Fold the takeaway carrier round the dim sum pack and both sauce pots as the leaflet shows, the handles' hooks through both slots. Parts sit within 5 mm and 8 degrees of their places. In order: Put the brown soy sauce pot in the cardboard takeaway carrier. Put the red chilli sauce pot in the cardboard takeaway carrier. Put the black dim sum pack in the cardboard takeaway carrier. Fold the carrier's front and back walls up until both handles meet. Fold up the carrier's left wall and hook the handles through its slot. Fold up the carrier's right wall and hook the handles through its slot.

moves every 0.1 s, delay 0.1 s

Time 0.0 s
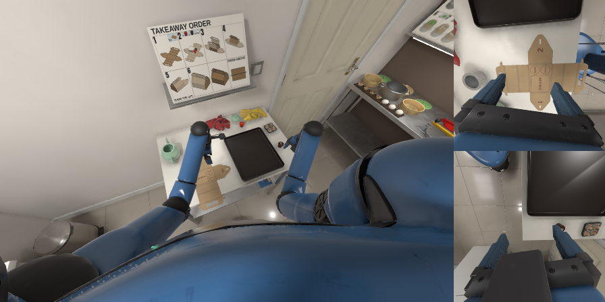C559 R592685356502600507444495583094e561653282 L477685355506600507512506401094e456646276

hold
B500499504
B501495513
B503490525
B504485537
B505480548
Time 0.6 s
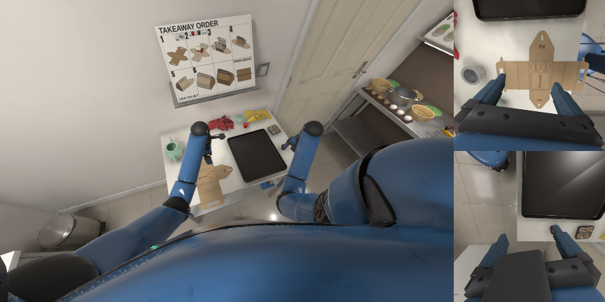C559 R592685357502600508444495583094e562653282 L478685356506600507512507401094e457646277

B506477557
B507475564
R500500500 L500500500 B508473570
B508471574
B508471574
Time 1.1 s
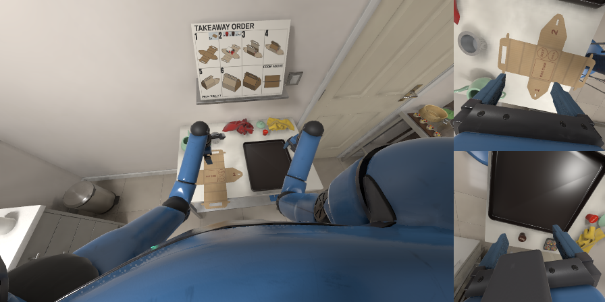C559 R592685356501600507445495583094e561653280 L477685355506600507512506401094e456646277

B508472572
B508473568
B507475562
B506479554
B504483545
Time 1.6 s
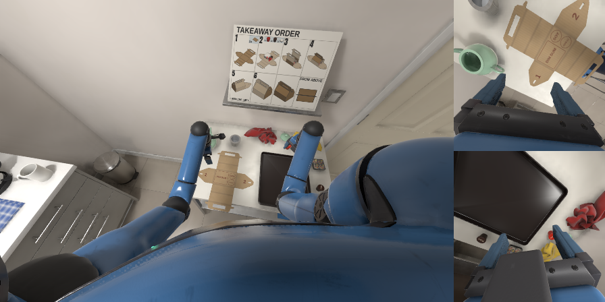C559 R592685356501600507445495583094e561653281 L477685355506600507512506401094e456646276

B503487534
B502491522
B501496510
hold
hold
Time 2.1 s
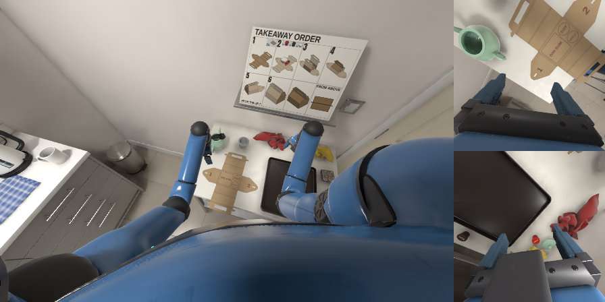C559 R592685356502600507445495583094e561653282 L477685355506600507512506401094e456646275

R516508483501505497468
R532517467501509494500
R538520461501510494500
R539519461501511494500
R538520462501511493500
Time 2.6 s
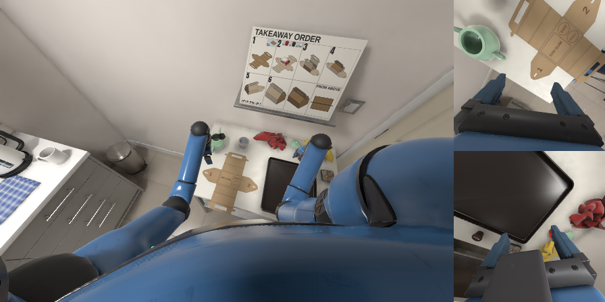C559 R605692343510599508455497589080e560655274 L477685355506600507512506401094e456646276

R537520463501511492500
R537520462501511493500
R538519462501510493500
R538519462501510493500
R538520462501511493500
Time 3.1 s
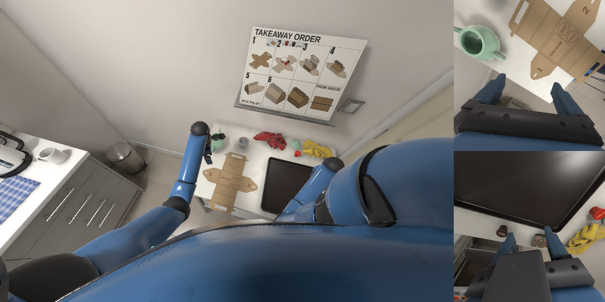C559 R626703322524597507474499597062e556657263 L477685355506600507512506401094e456646276

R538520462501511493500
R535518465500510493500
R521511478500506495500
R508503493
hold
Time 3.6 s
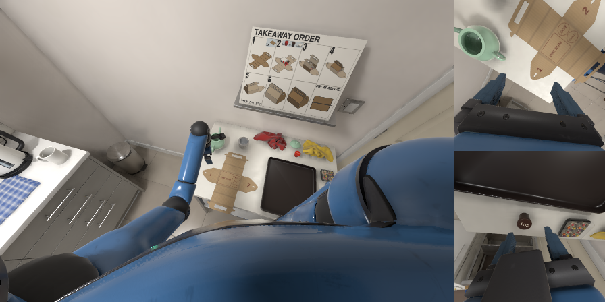C559 R642712305534594504490500600062e554657261 L477685355506600507512506401094e456646276

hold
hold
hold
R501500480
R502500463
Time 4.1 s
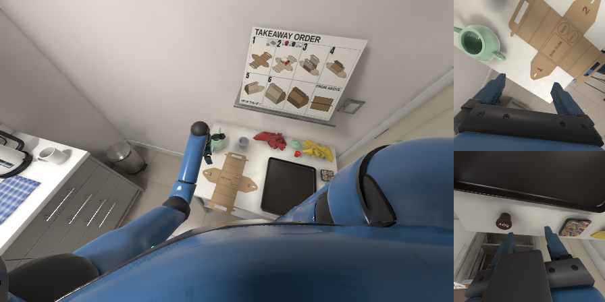C559 R643712304534594504490500599062e555657261 L477685355506600507512506401094e456646276

R501500473
R500499491
hold
hold
hold
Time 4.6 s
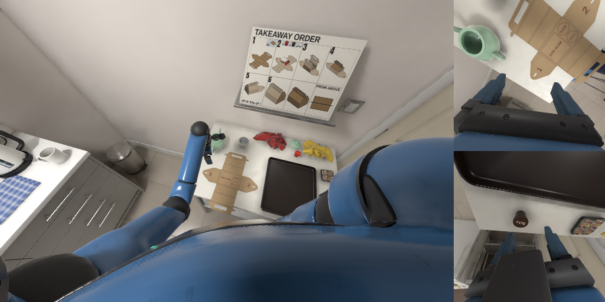C559 R643712295534594504490500600062e551657258 L477685355506600507512506401094e456646276

hold
hold
hold
R499499490
R499500482
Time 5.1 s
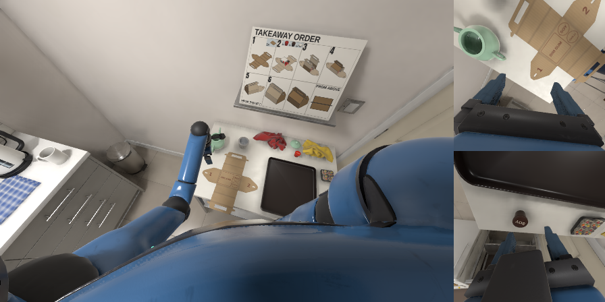C559 R643712295534594504490500599062e551657258 L477685355506600507512506401094e456646276

R499500487500501500500
hold
R500500499
hold
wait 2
R501515500
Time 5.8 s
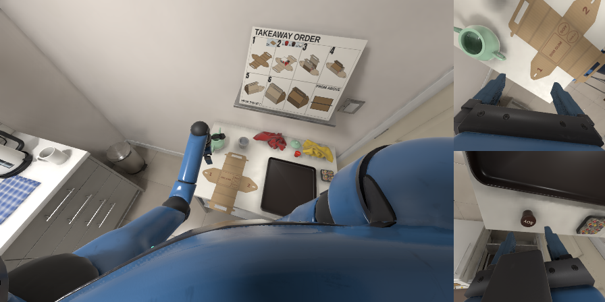C559 R643712290534594503491500600062e549657257 L477685355506600507512506401094e456646276

R503528499
R504526499
R504520500
R504517501
R503515500500500500472
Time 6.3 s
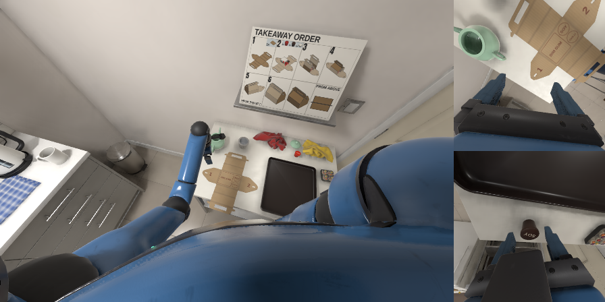C559 R644724290534594503491500600062e551657258 L477685355506600507512506401094e456646276

R501510500
R500504500
hold
hold
hold
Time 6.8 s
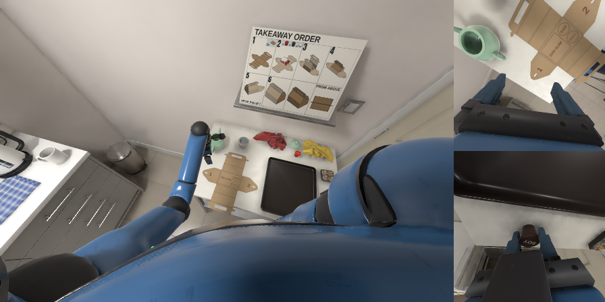C559 R645728290534594503491500600038e552657259 L477685355506600507512506401094e456646276

hold
R500499500500500500495
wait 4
R495475503
R488453508500498500500
R475460522500493500500
R465478535500487500500
R460491543500484500500
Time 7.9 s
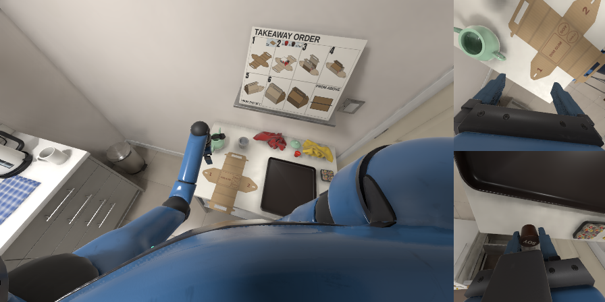C559 R639714295534594505486500599038e547657257 L477685355506600507512506401094e456646276

R458498546500483501500
R458500546501482501500
R457501546501483501500
R457500547501483501500
R457499546501483501500
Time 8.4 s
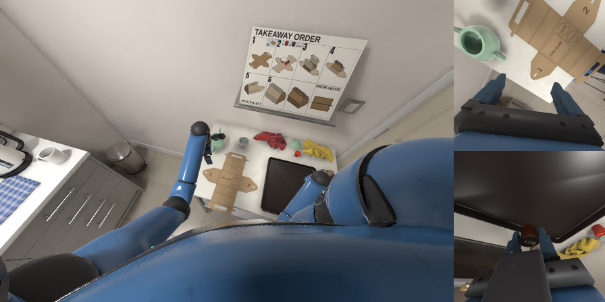C559 R616712320531594515456501590038e545656251 L477685355506600507512506401094e456646276

R457500545501483501500
R455500543500482500500
R449500533500482500500
R443500520501482501500
R439500506501482502500
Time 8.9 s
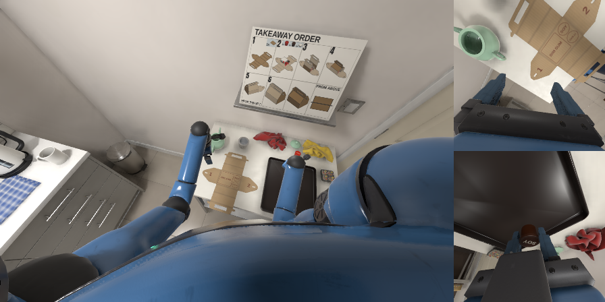C559 R591711342525594524429501571038e549657253 L477685355506600507512506401094e456646275

R437499498500482501500
R437500494500482501500
R438501494500483501500
R438501495500483501500
R437501495500483501500
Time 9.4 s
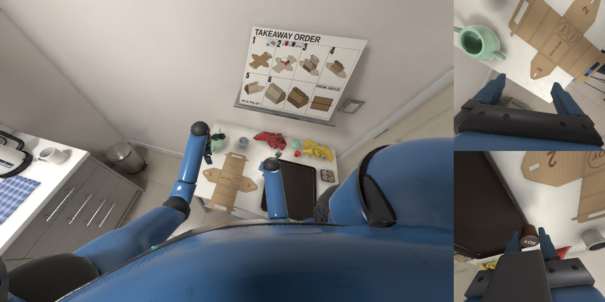C559 R557711343516594531410501543038e552656245 L477685355506600507512506401094e456646276

R437500494500482501500
R438502495499482501500
R442510498499483501500
R450517501500484501500
R470513501500489501500
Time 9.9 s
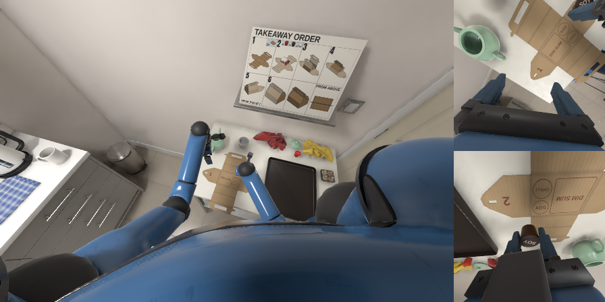C559 R524713341505594534401501512038e556656249 L477685355506600507512506401094e456646276

R489505500
hold
hold
R502510499
R502520498
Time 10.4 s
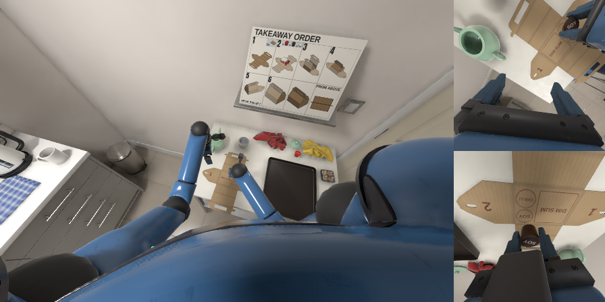C559 R516717341501594534400500502038e555656251 L477685355506600507512506401094e456646276

R501520499
R501515499
R501511499
R500509499500500500515
R500504500500500500514
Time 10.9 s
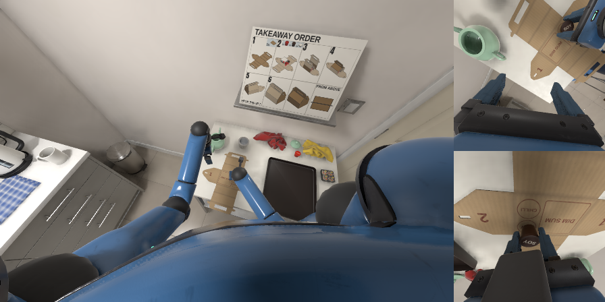C559 R517726340501594534400500502038e555656251 L477685355506600507512506401094e456646276

hold
hold
hold
hold
hold
